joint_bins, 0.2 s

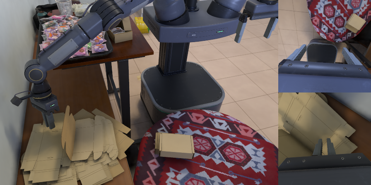R joints 56 79 -49 26 58 59 153, 374 -760 502, 23 -3 -97, -79 -59 -17, 13. L joints -38 41 -8 91 -14 60 40, 445 -12 804, 0 0 -100, 0 -100 0, 110. Torso joints 344. Camera 1001 -589 1155, -72 22 -66, 28 96 0

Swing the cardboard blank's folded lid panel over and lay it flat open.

125 131 132 136 130 120 122 68 128 128 128 128 128 128 128 255 128
